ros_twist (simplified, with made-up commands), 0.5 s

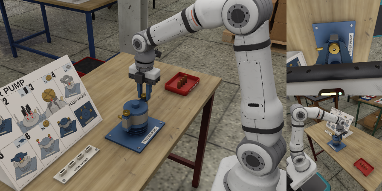R 502 -126 135, 0 0 -100, -100 7 0, 25. Camera 113 694 725, 36 -76 -55, -90 -44 0

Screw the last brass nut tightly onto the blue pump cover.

twist: {linear: {x: 0.000, y: 0.000, z: 0.000}, angular: {x: 0.00, y: 0.00, z: -2.09}}
gripper: {position: 0.000}
